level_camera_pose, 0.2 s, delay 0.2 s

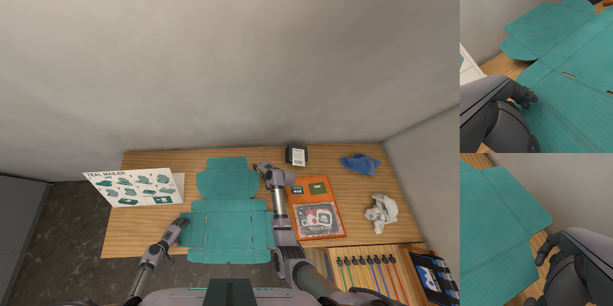R 175 892 214, -5 100 -8, -54 4 84, 28, tips 16 17 109, 23 75 110, 5 44 74, -11 40 66, -27 38 60. L -262 978 -101, 24 97 0, -27 7 -96, 96, tips 14 17 120, 26 -105 124, 5 -106 125, -16 -107 122, -40 -102 103. Base. Head 0 69. Camera 1793, 0 93 36, 100 0 0
R544723303495600492446504584028t500500500i500500500m500500500r500500500l500500500 L434744225524597500473507404096t500500500i500500500m500500500r500500500l500500500 B500500500 E500500

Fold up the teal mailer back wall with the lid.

R545713297492599486431505573027i500500499 L435747224526597496473503404096t502499501m500502501r501506501
